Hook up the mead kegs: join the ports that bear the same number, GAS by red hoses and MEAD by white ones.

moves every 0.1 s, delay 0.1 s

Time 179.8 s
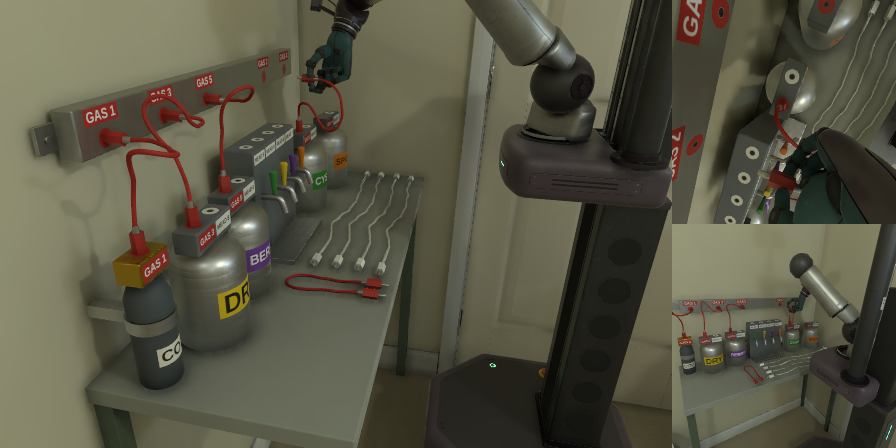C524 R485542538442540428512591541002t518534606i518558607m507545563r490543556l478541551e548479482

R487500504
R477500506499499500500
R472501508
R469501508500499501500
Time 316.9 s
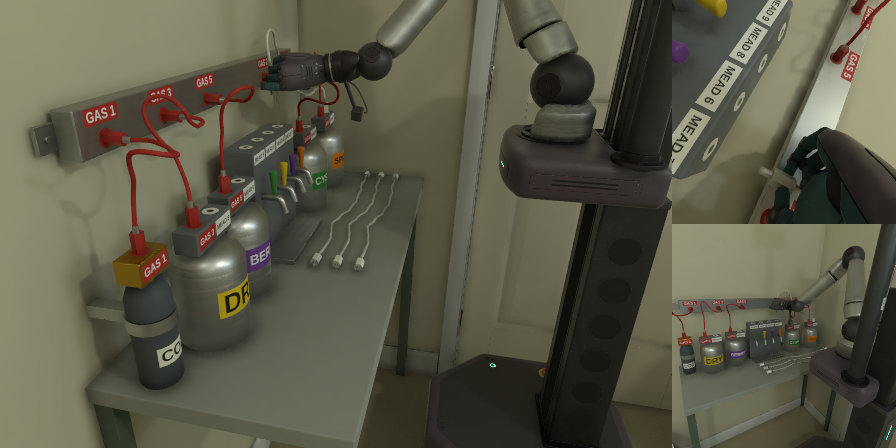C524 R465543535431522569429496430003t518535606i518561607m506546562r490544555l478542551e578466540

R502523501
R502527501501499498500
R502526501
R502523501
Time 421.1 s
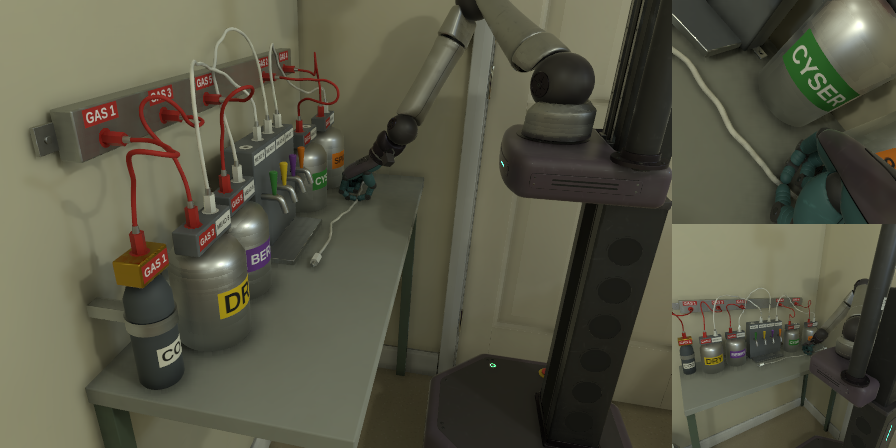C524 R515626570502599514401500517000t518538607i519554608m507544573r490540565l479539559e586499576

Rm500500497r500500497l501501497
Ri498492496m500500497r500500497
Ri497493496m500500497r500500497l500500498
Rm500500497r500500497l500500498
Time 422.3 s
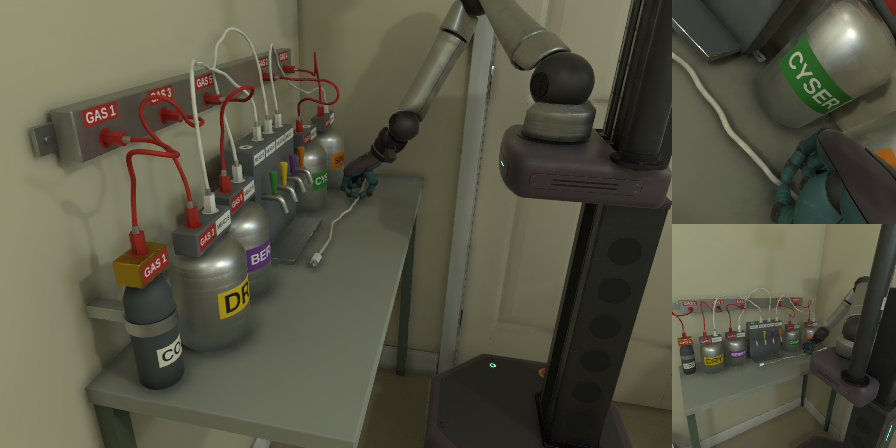C524 R517623569502599514401500517000t517538607i519554608m507545563r490541557l478542551e586495574

R503488498m500500501r500501500
Rm500500502l500499501
Rr500500501
hold
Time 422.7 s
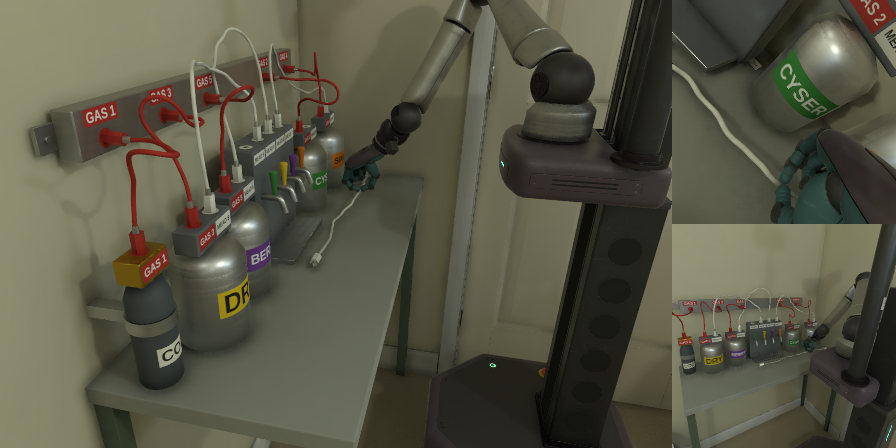C524 R517618568502599514401500517000t517538607i519554608m507545563r490542557l478542551e587491572

Rr500500501
hold
R502499498500501500500m500499501
R506497493500503500500
R511496487500507500500
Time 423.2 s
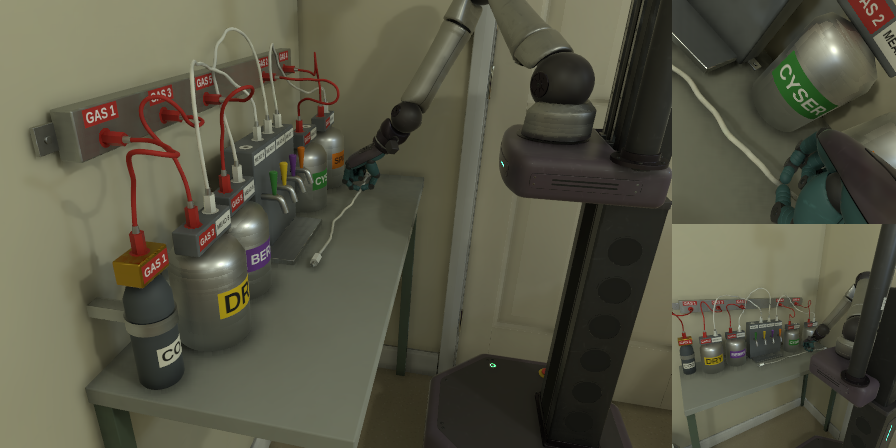C524 R518618568503599514402500518000t517538607i519554608m507544565r490542558l478541552e587491572

R517494480500510500500e501494496
R522494474500513500500e499495496
R525497471500514500500e497499498
R526502469500515500500
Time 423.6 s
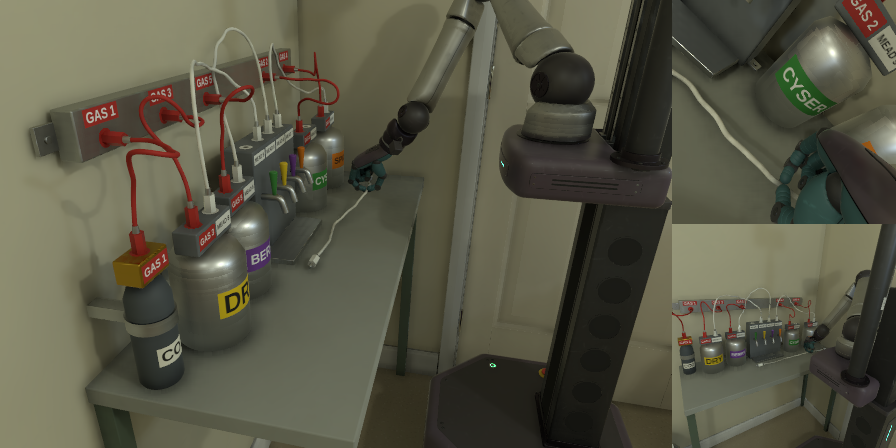C524 R522617562504599513404500528000t517538607i519554608m507544565r490542558l478541552e588489571

R526507469500514500500
R525510470500513500500
R522515475500511500500
R518519479500508500500
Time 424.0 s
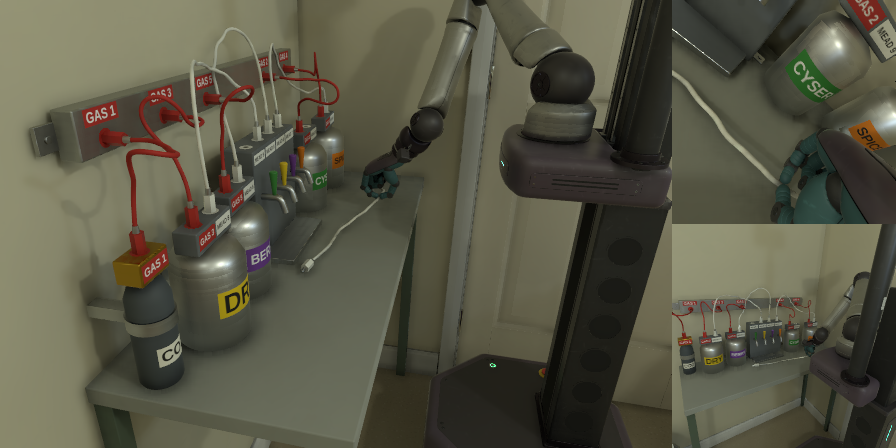C524 R530619553506599512409500542000t517538607i519554608m507544565r490542558l478541552e585491571

R513520486500505500500
R508518491
R505512495
hold
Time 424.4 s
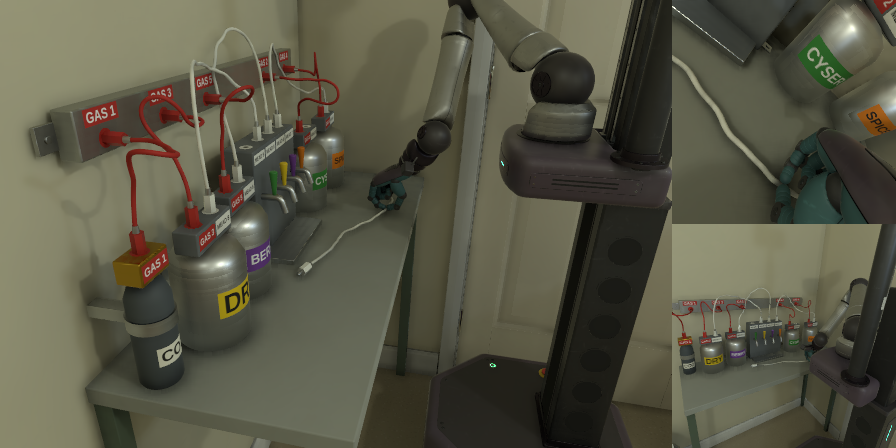C524 R534625548506599512412500547000t517538607i519554608m507544565r490542558l478541552e581499574

hold
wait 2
Rl501500501
Rt501501498i500501498m500500502r500500502
Rt500493500i499509500m500500506r500500504l500500503
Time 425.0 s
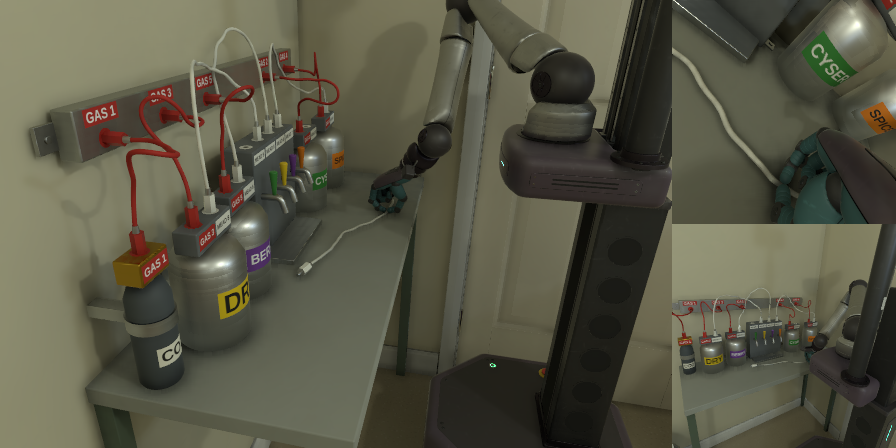C524 R534626548506599512412500547000t517538607i519554608m507544565r490542558l478541553e580501575

Rt500487501i498515500m499500506r500498506l500499503
Rt499488500i498513500m499500506r500499504l501497504
Rm500500504l501498503
Rr500500502l500500503
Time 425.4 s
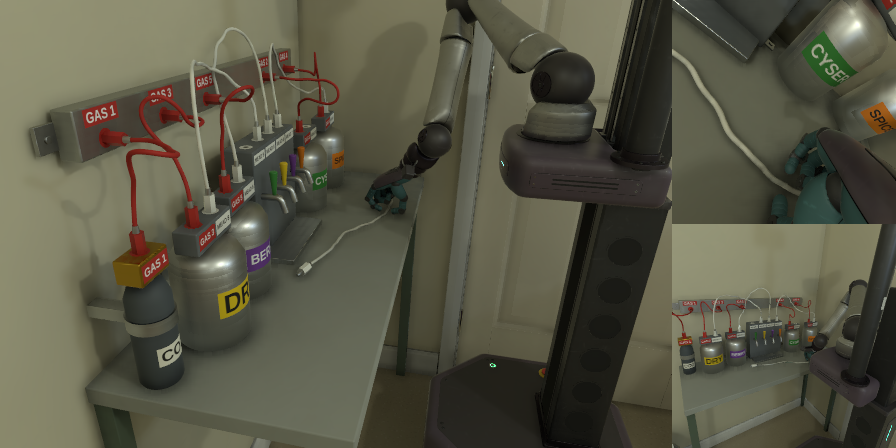C524 R534626548506599512412500547015t517526607i517568608m506544573r490541564l479539557e580501575

Rt500499500m500500501l500500501
Rl500500501
Rr500499501l500500501
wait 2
R500499500501500500500
hold
R500497500
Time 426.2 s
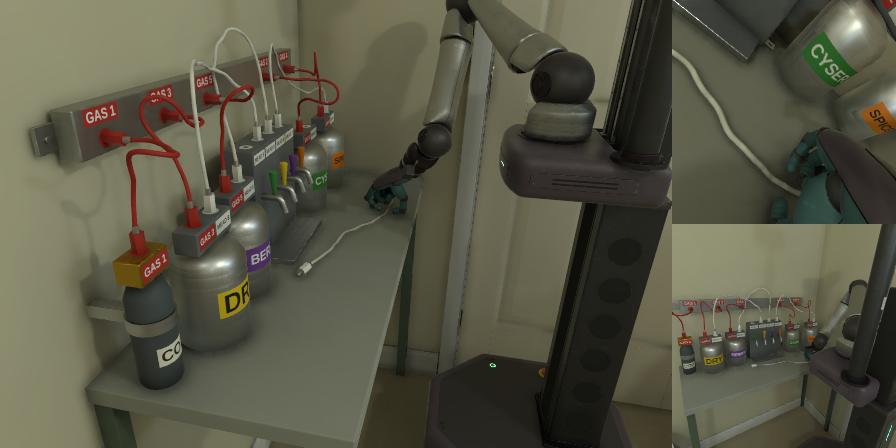C524 R534626548506599512412500547017t517524606i517569607m506544574r490540566l478539560e580501575

R501491500e505492498
R501483500e509483494
R501473500500501500500e512471489
R501467502500503500500
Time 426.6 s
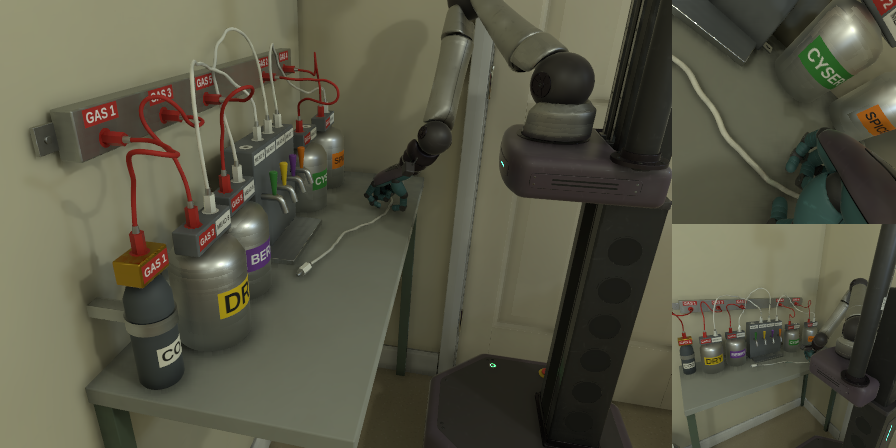C524 R534623548506599513412500547017t517524606i517569607m506544574r490540566l478539560e580499574

R502470504499508500500
R503477506498513499500
R503486510497518499500
R503492512496522499500
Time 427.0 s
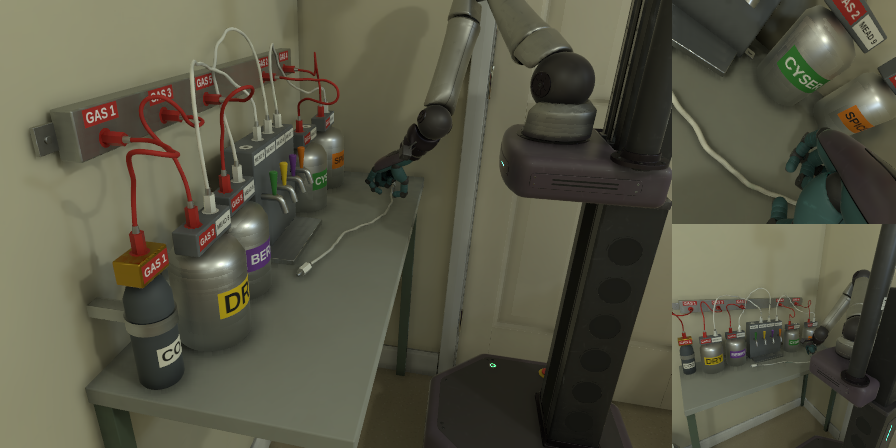C524 R534614549508599511416501555017t517524606i517569607m506544574r490540566l478539560e584489569

R503496513496525499500e500495496
R504498513496526499500
R504499513496526499500
R504499514496526499500
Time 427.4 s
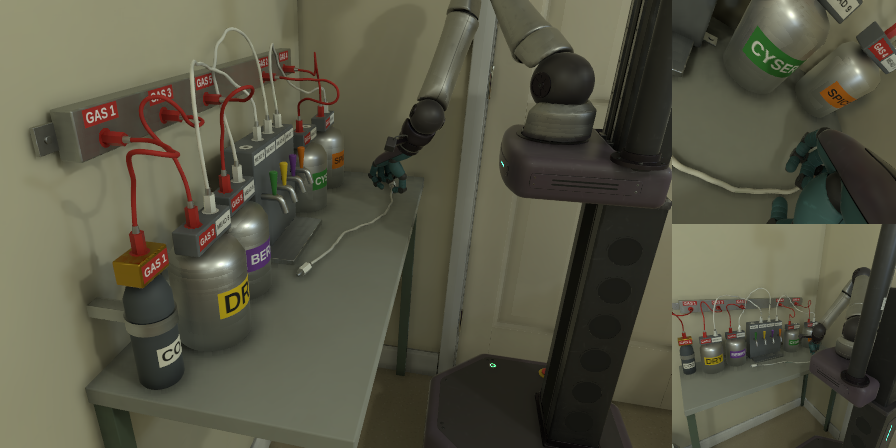C524 R535613553511599504433504574017t517524606i517569607m506544574r490540566l478539560e584486567

R504499514496526499500
R504498514496526499500
R504498514496526499500e501500501
R504498514496526499500e502502503
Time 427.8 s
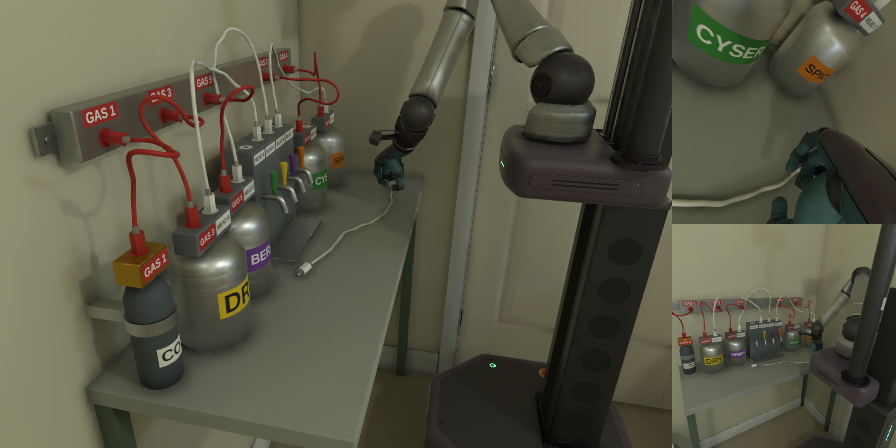C524 R536613557512599496456509589017t517524606i517569607m506544574r490540566l478539560e583486566

R504499514496526499500
R504499514497526499500
R504499513499526500500
R504499513501526500500
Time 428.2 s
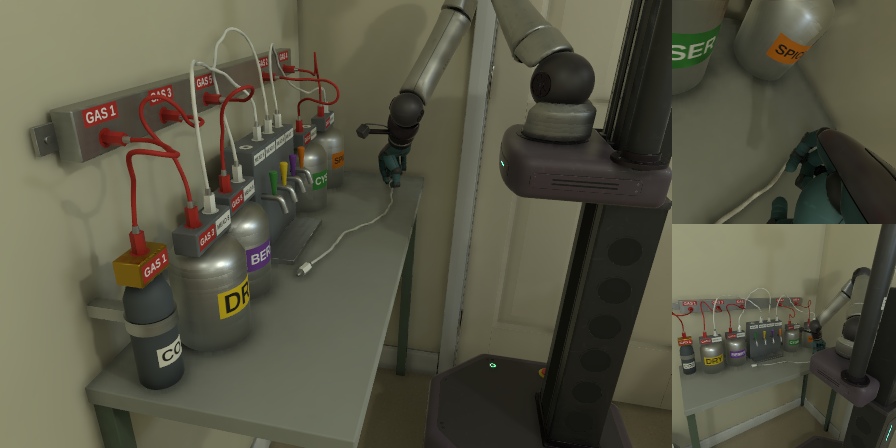C524 R537613561510599489482513598017t517524606i517569607m506544574r490540566l478539560e584486567

R504500513503526500500
R504500513504526499500
R504500513505526499500e491509502
R504500513505526499500
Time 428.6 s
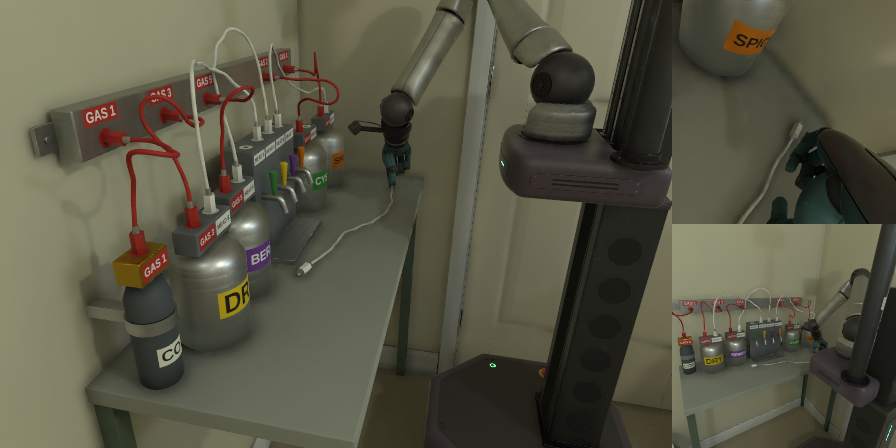C524 R538613565508599489510510599017t517524606i517569607m506544574r490540566l478539560e582487567

R504500513505526500500
R504500513505526500500
R504500513505526500500
R504499513505526500500
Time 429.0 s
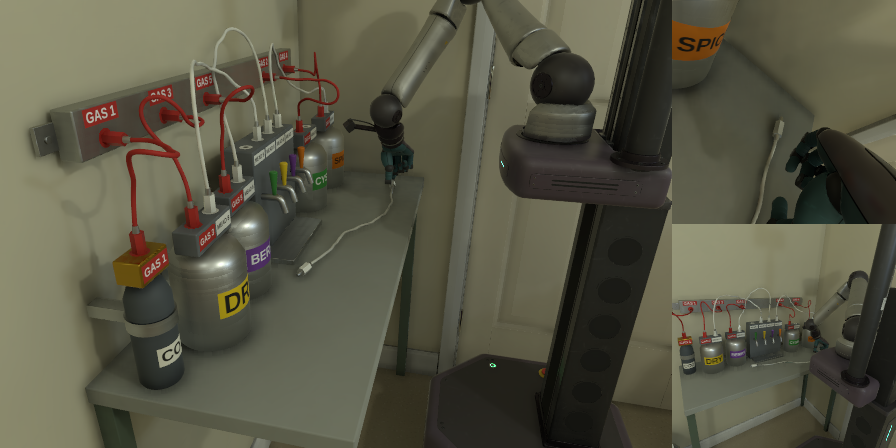C524 R539613570505600493537505593017t517524606i517569607m506544574r490540566l478539560e579490568

R503499513505526500500
R503499513505526500500
R503500513506526500500
R503500513506526501500
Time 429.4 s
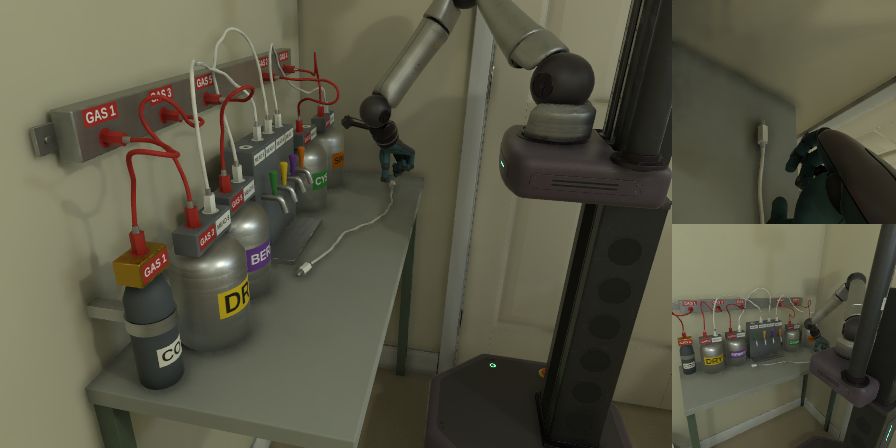C524 R540613574504600496561500579017t517524606i517569607m506544574r490540566l478539560e577493568

R503501512507525502500e494511504
R502501512508525503500e495510504
R502501511509524503500e495510504
R502501512509524504500
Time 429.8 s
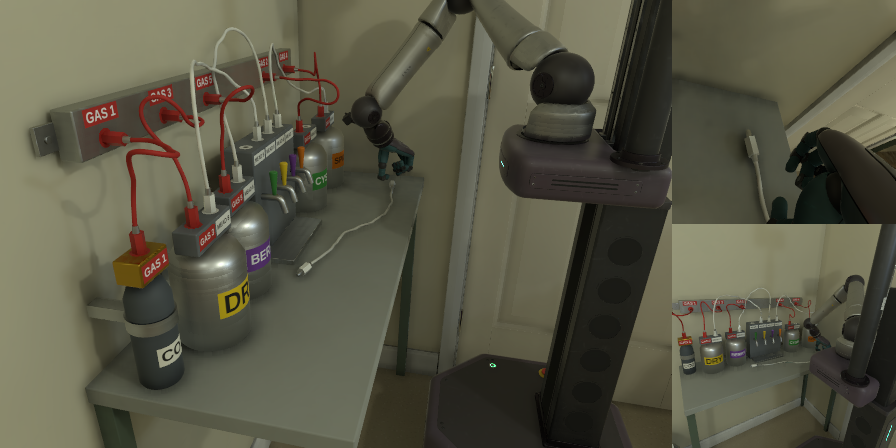C524 R541613578502600503580496559017t517524606i517569607m506544574r490540566l478539560e575495569

R502501511509524504500
R502501512509525504500
R502501512509525504500
R501501512509525504500
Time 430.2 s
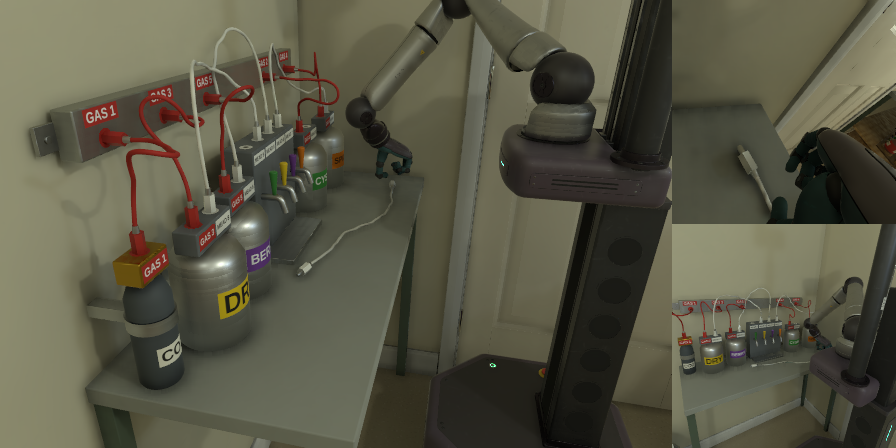C524 R541614582500599513593495536017t517524606i517569607m506544574r490540566l478539560e574498570

R502501512509524504500
R502501511509524504500
R502500512509524504500
R502501511509523503500
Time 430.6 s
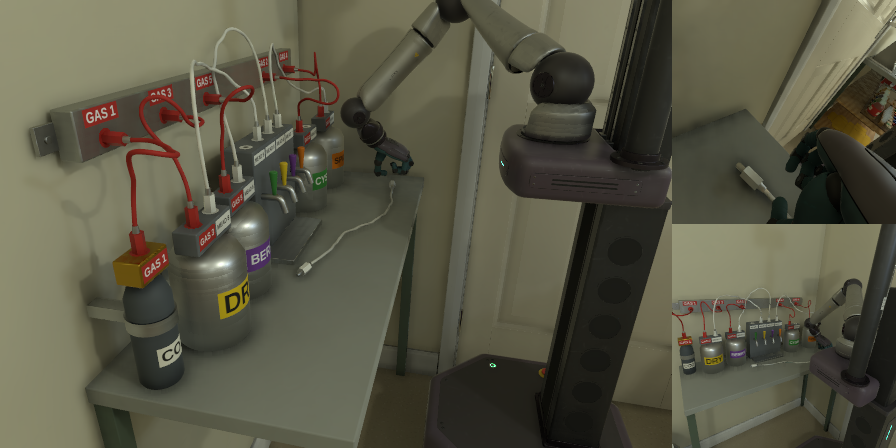C524 R542614586501598522599497510017t517524606i517569607m506544574r490540566l478539560e573500571

R501500509508520503500
R501500507506515502500
R501500504504510502500
R501500502502505501500
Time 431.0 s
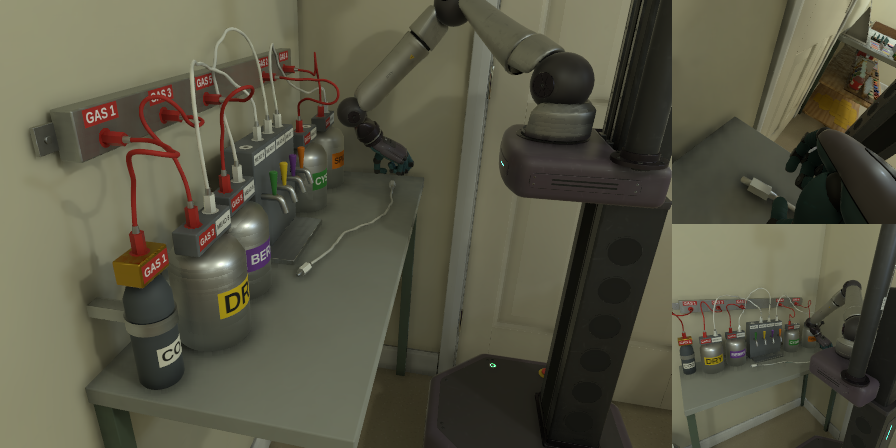C524 R542614590504595530599499490017t517524606i517569607m506544574r490540566l478539560e572502572

hold
hold
hold
R501507503t500501500
R502515507i500499500
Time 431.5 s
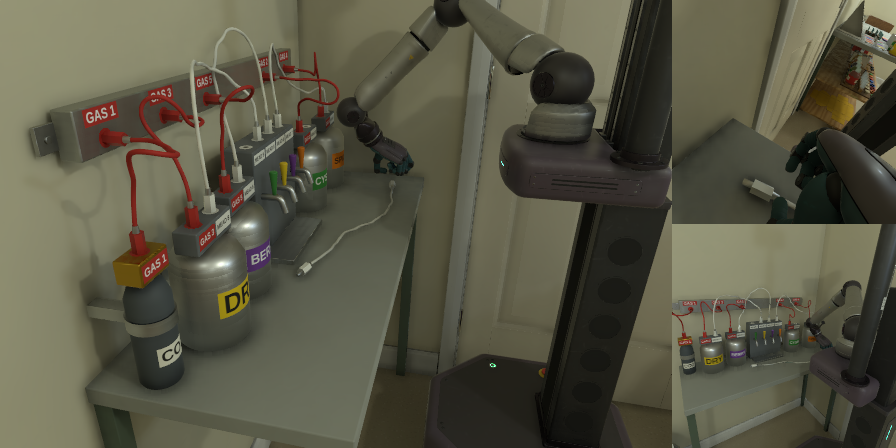C524 R542614590504595531599500487017t517524606i517569607m506544574r490540566l478539560e572503572

R502522510
R503525510
R502524507
R502521503
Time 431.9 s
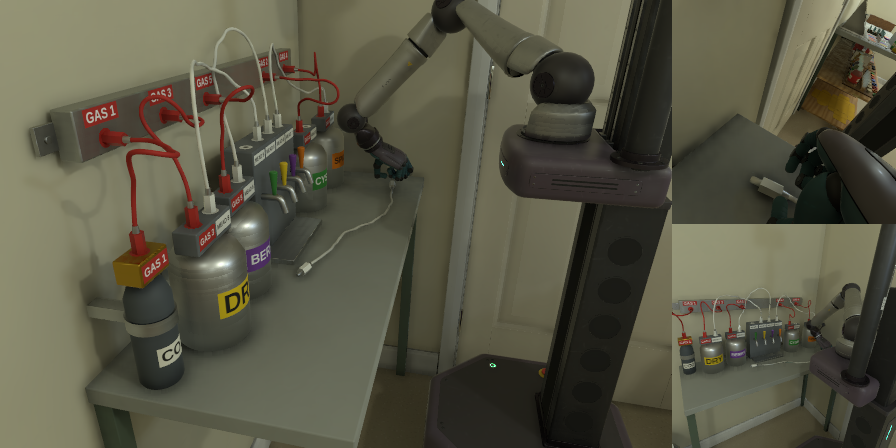C524 R542620593504595530599500487016t517525607i517569607m506544574r490540566l478539560e571507573

R501516501
R501512500
hold
hold
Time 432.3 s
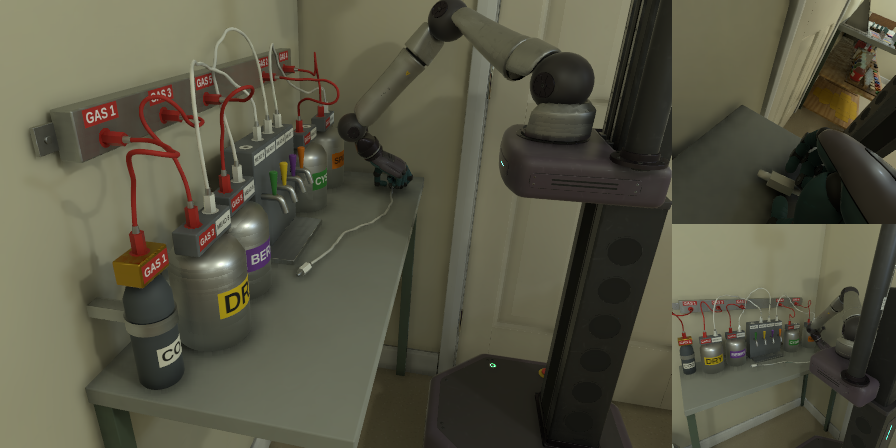C524 R543626594504595531599500487016t517525607i517569607m506544574r490540566l478539560e570511574

hold
hold
Rt500504500i500495500
hold
Ri500495500
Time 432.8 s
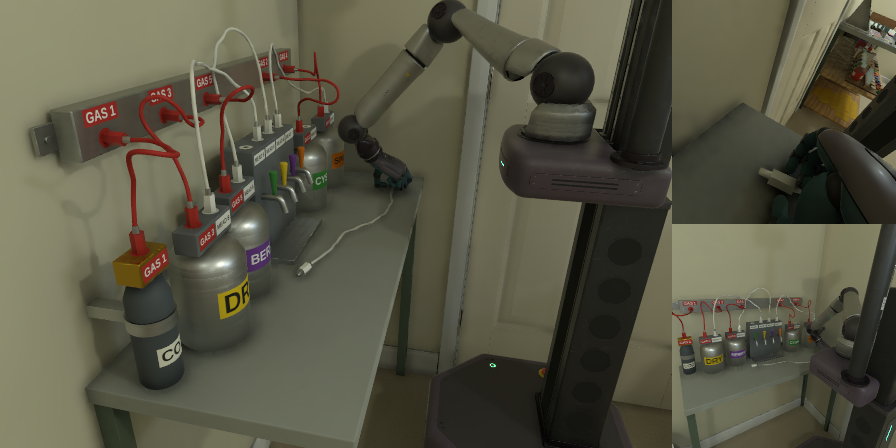C524 R543626594504595531599500487013t517527606i517566608m506544574r490540566l478539560e569512574

Rt500502500i501495500
Rt500502500i501495500
Rt500502500i501495500
Rt500500501i499500500
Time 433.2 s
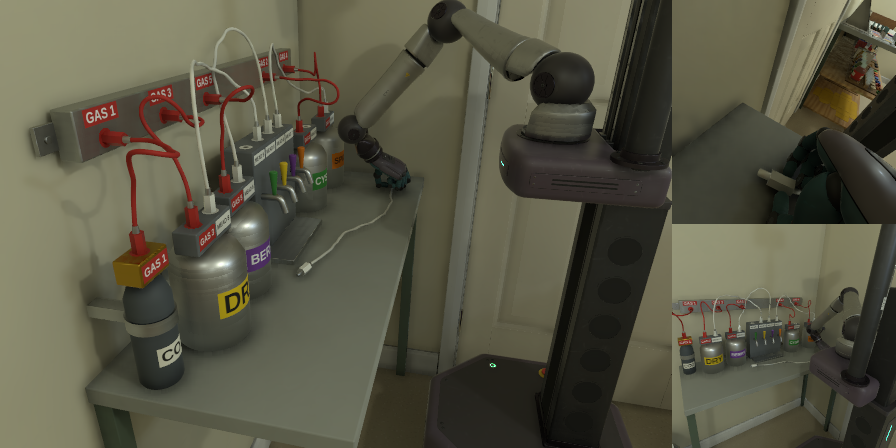C524 R543626594504595531599500487007t518530606i518561608m506544574r490540566l478539560e569512574

Rt500503499i500497498m500500499r500500499l501500499
Rt500507497i501493496m500500497r500500497l501500497
Rt501510496i502490495
Rt501508496m500500497r500500497l501500497
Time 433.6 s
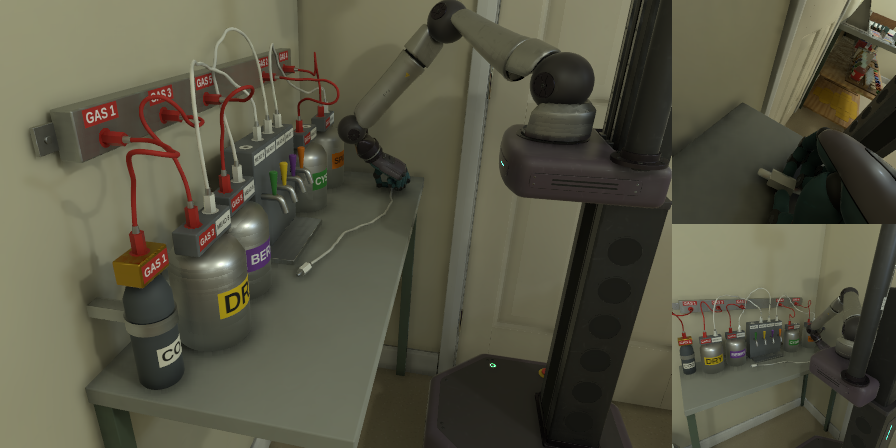C524 R543627594504595531599500487005t518532606i518559607m506544572r490540564l479539558e569512574

Rt501509496i502491497m500500497r500500497l501501497
Rt501510496m500500497r500500497
Rt500506497i501494498m500500497r500500497l500500498
Rt500507497i500492497m500500497r500500497l500500498
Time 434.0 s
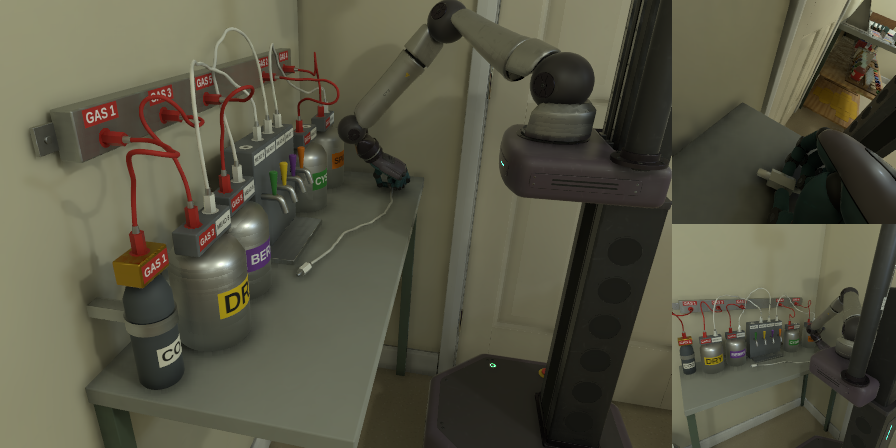C524 R543627594504595531599500487004t518533606i519559607m506544569r490540561l479540554e569512574

Rt500508496i500491496m500500497
R500498499t500509495i501490495m500500497r500501498l500501498
R500493499t501509495m500500497
R501485499m500501498l500501499
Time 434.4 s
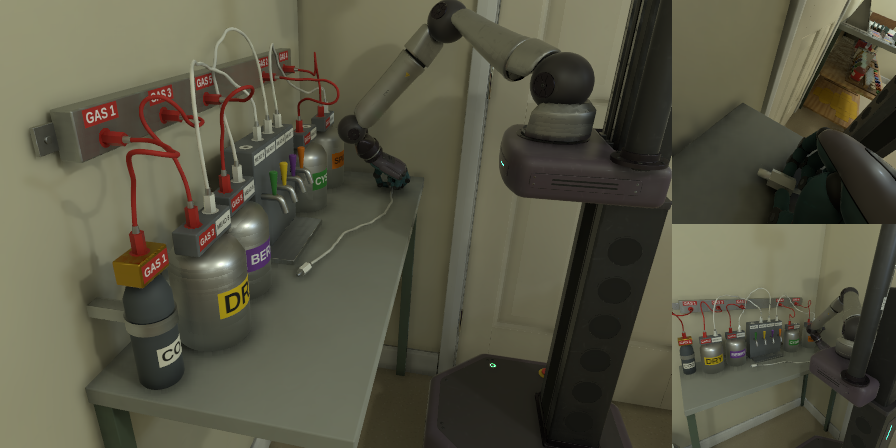C524 R543626594504595530599500487004t518533606i518559607m506544565r491540558l479540552e569512574

R501474500t500506496i501493497r499501499l500501499
R501470499t500503498i501496499m500501499
R501472499r500501499l500501499
R501479499r500502499l500501500
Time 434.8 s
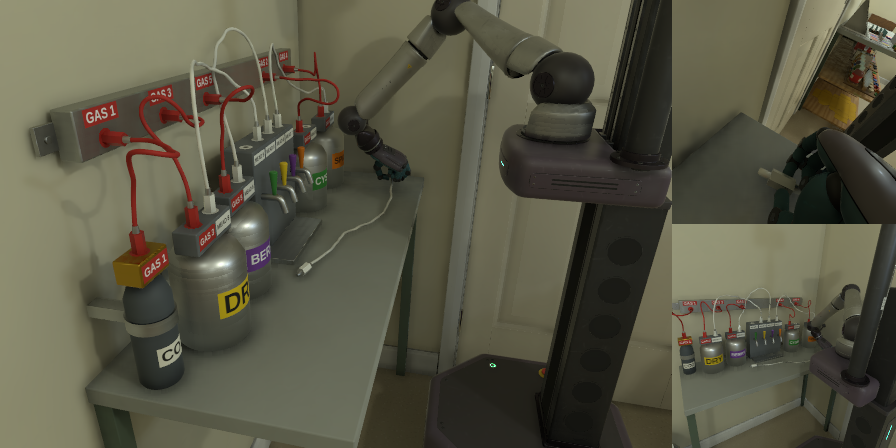C524 R543619594504595530599500487005t518533606i518560608m506545563r490541557l478541551e571507573

hold
hold
hold
hold
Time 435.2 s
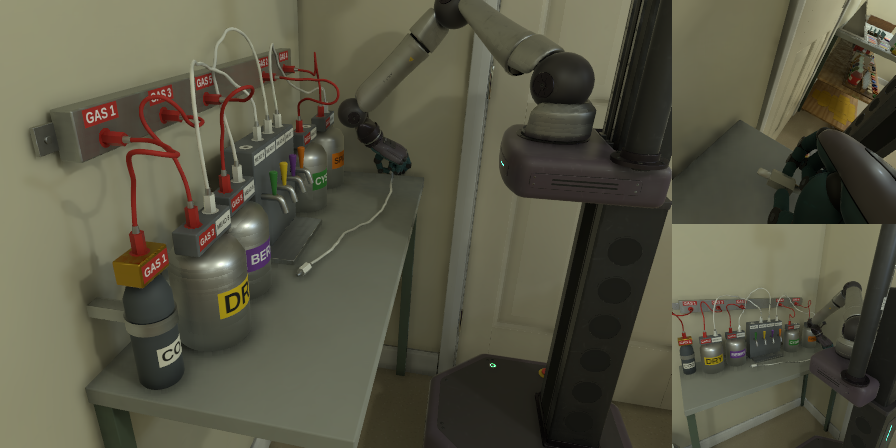C524 R543616594504595531599500487005t518533607i519560608m506545562r490543556l478542551e572504572

hold
R501484497498502502500t500506496i501492496m500500501
R501467493496504504500t501509495i502490495
R501447489493506507500
R502435486492507508500t501510494i502489495e538457493
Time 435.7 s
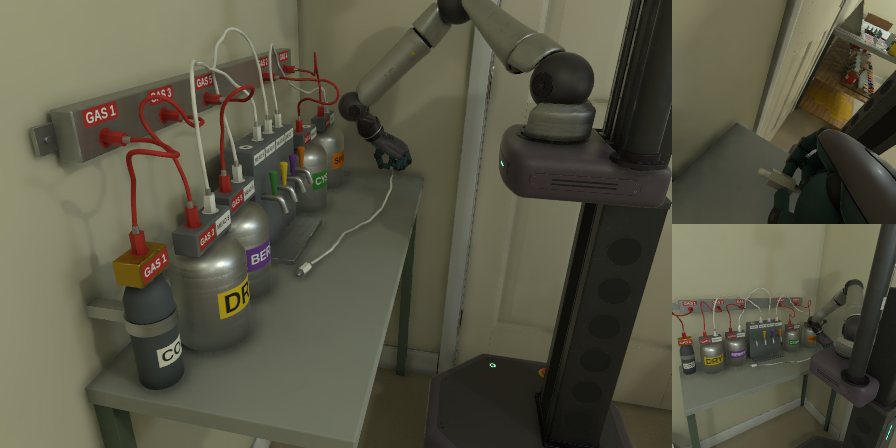C524 R543610593503596528599502484004t518533606i519559608m506545563r490543556l478542551e574501572

R502428485491508509500m500500499
R503425484490508510500t501513493i501487494
R502424484490508510500t502515492i501485492
R502423483490508510500t502517490i501483490
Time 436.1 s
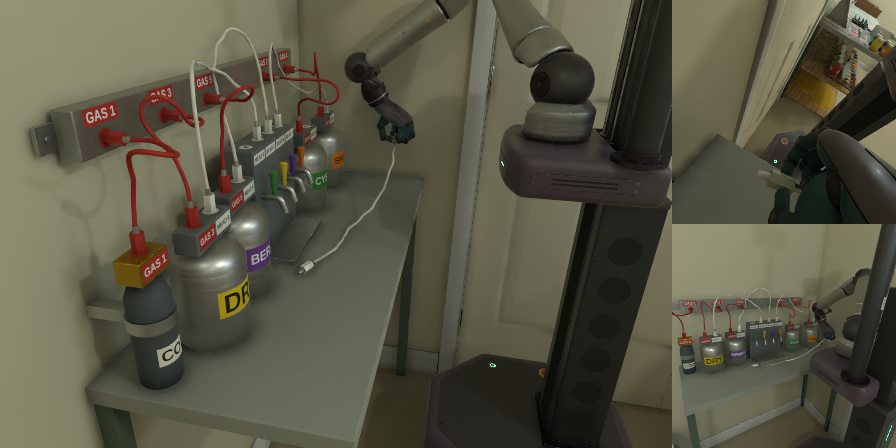C524 R543589588495598519596510476004t517533606i521559608m506545563r490543556l478542551e586487569

R502423483490508510500t503519489i502482489
R502424483490509510500t503521487i502480487
R503424484489509510500t504522486i504480487
R502425484489509510500
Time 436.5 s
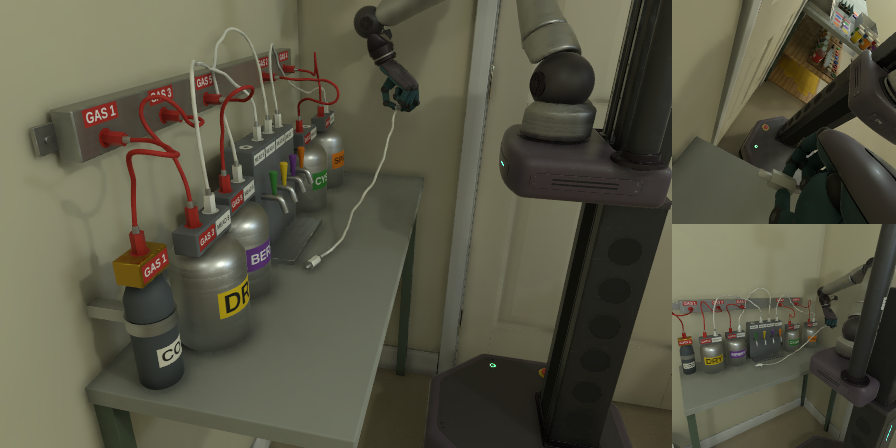C524 R543565583485598510592518466003t517534606i519558607m506545562r490543556l478542551e598475561

R502427484490508510500i504480487
R500432484492508510500
R496446485497509512500
R490463487502511513500e518484477
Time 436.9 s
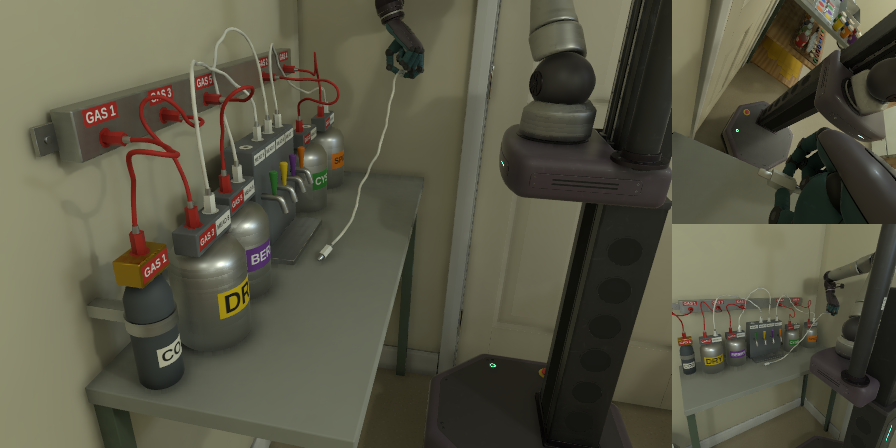C524 R542543578475597503586524456003t517534606i519558607m506545562r490543556l478542551e607466553

R484481489508513515500e519489483
R481494490512514515500e520494490
R479502491514514516500e521498495
R477504491515515517500e520500499
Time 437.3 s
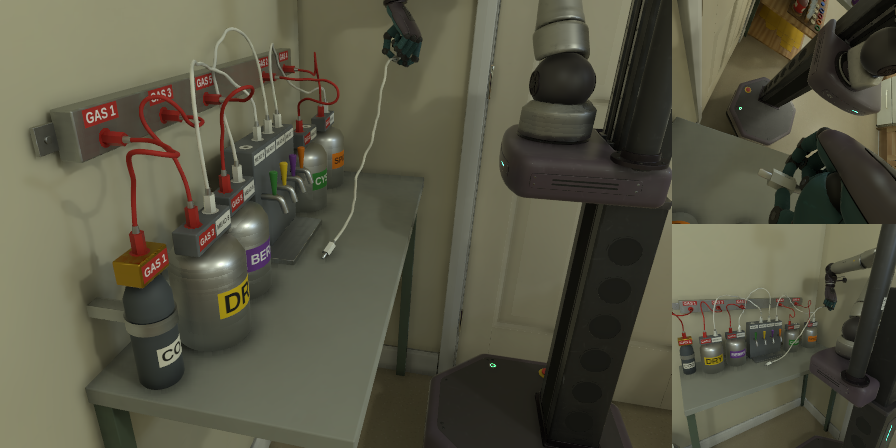C524 R537537575462591515575540448003t517534606i519558607m506545562r490543556l478542551e612462546

R477505491515515517500t503519488i503481489e519501501
R476505491515515517500t503521486i504480487e516502502
R477505491515515517500t504521486e512500499
R476505491515514517500e506495490
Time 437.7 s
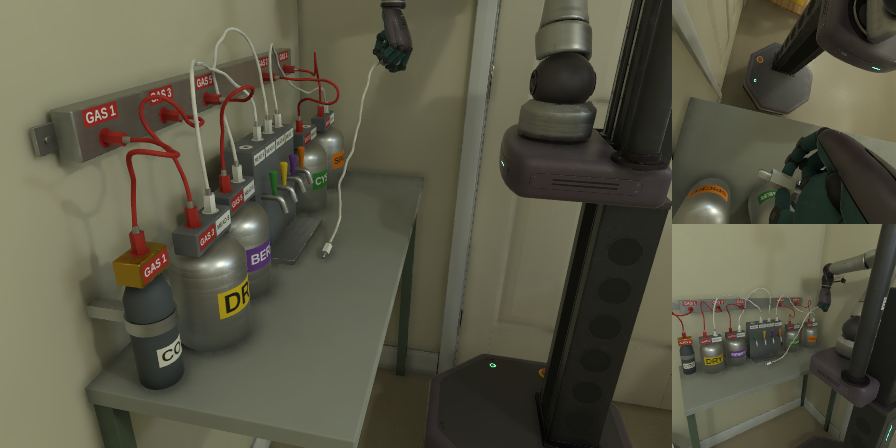C524 R529538574452580537558560445003t517534606i519558608m506545562r490543556l478542551e618462546

R477505491516514517500e500489480
R476505490516514517500
R477505490516515517500
R477505491515514517500
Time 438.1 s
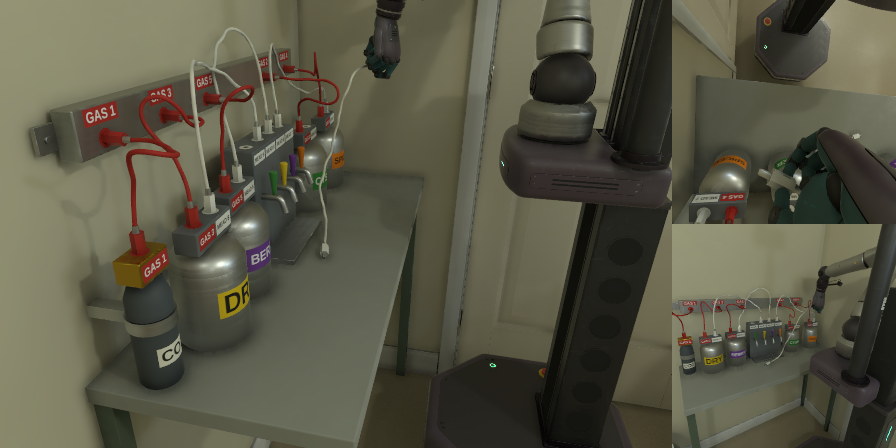C524 R521539572447562557538578450003t518534606i519558608m506545562r490543556l478542551e618460542

R478505493513513518500
R478506494510510520500
R480506496505506522500
R482507497501502524500
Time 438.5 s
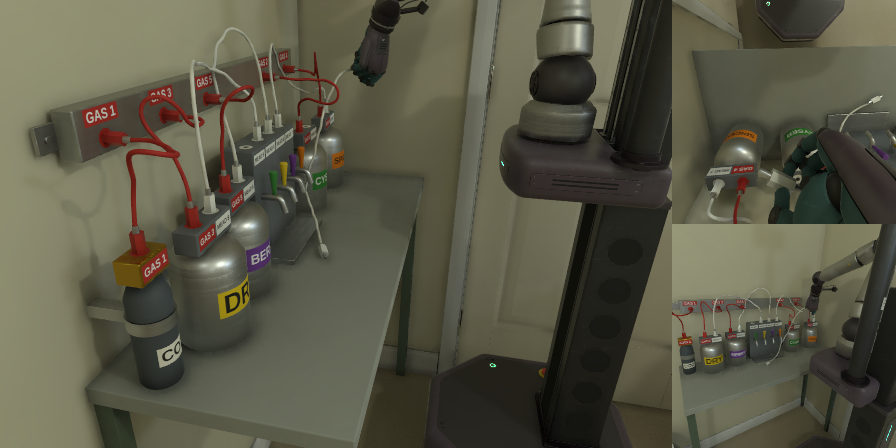C524 R514540571446543572515590458003t518534606i519558608m506545562r490543556l478542551e613455532

R484508499498499526500
R485508500497498526500
R488507499497497522500
R491505498498498516500
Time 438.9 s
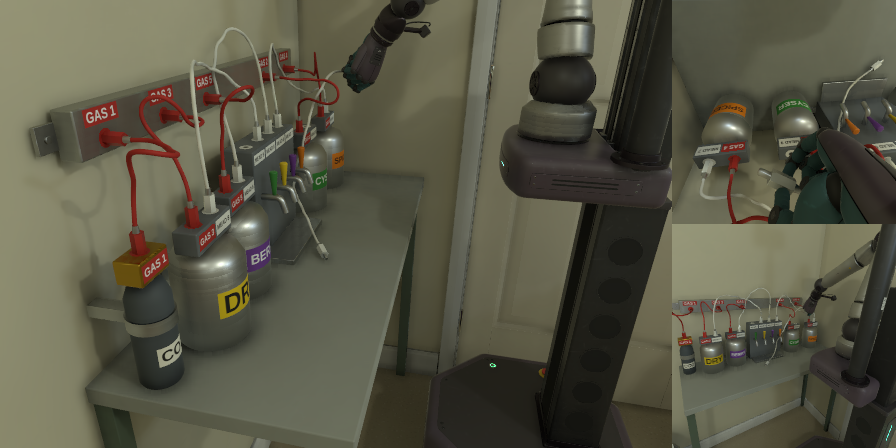C524 R508542571437527572491590458003t518534606i519558608m506545562r490543556l478542551e612453527

R493504499498498512500t503520487i504481488
R495502500499498509500t503515491i503485492m500501499r500501499l500500499
R495504499498498508500t502511494i502489495r500501498
R496503499499499508500t502510495i502490496r500501499
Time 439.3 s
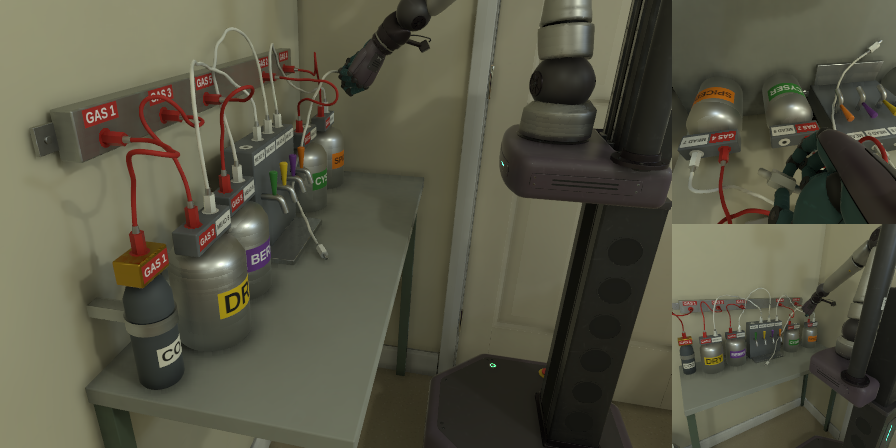C524 R505543570432520571480588456003t518534606i518558608m506546562r490543555l478542550e609452524

R495503499499499510500t501510494i502490495
R494502499499499512500m500499501r500500501l500500501
R493501500499499514500
R492501502499499515500
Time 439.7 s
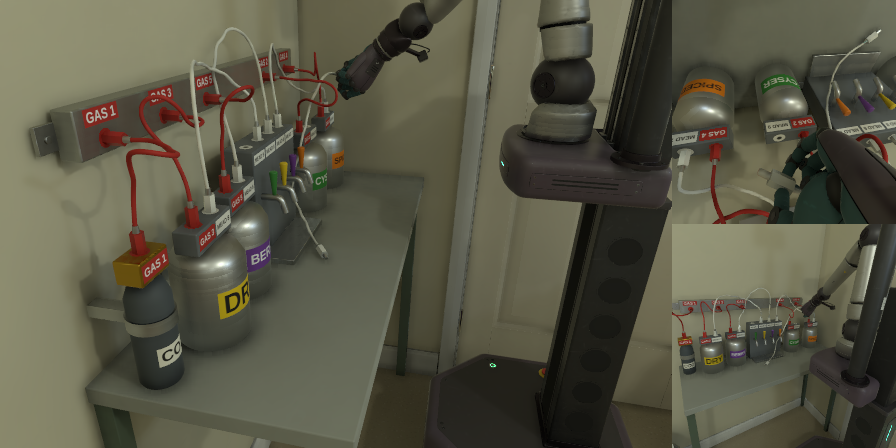C524 R503545570429514569472585454004t518533606i518559608m506545562r490544555l478542550e603451516

R490503503499499518500e477504504
R488506503498498521500
R487507502496497521500
R488506501493495519500
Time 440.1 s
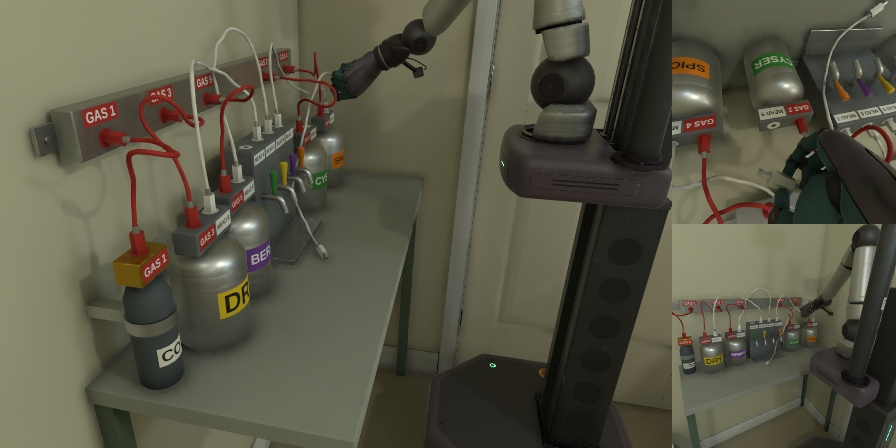C524 R499546570427501568457577453003t518533606i518559608m506545562r490544556l478542551e596452517

R490505500489492514500
R493504499485488508500
R494504498482485503500
R495504498480483499500
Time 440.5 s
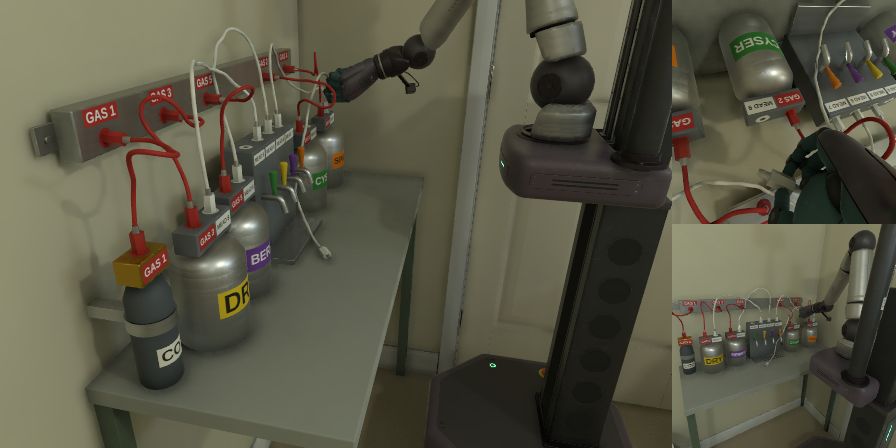C524 R496547570421497562451564441003t518533606i518559608m506545562r490544556l478542551e591455524

R496504498479483498500
R496505499479483497500
R496505498479483497500
R496505498479482496500
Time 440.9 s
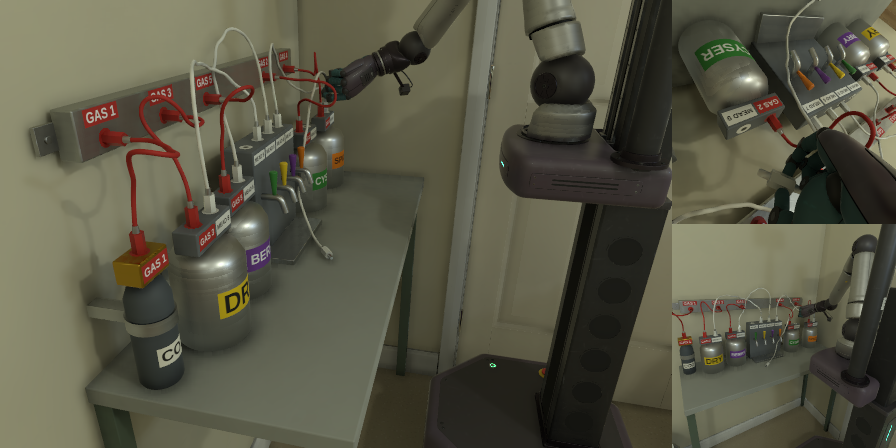C524 R493549569412510546464550421003t518533606i518559608m506545562r490544556l478542551e591457532

R496504498479482497500
R496504499479482497500
R496505499479483497500
R496505498479483497500
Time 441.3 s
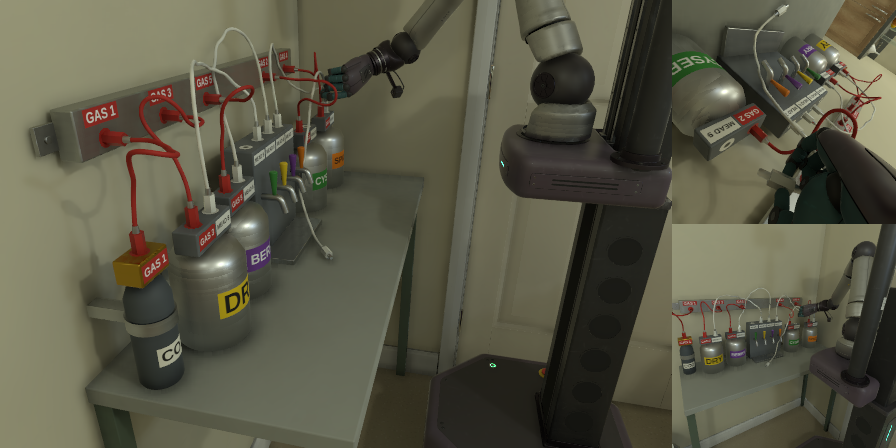C524 R491551568405520525482531407003t518533606i518559608m506545562r490544556l478542551e589462540

R495505498480483497500
R495504498480483497500
R496503499483485498500
R497503499486488498500
